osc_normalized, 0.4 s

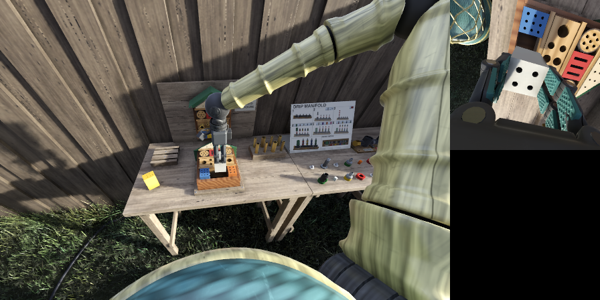R 601 -130 205, 1 0 -100, 98 -18 1, 52. Base. Camera 130 -24 668, 72 -20 -67, -27 -96 0

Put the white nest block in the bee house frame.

[-0.024, -0.046, -0.030, 0.001, -0.006, 0.047, 0.30, 0.000, 0.000, 0.000]
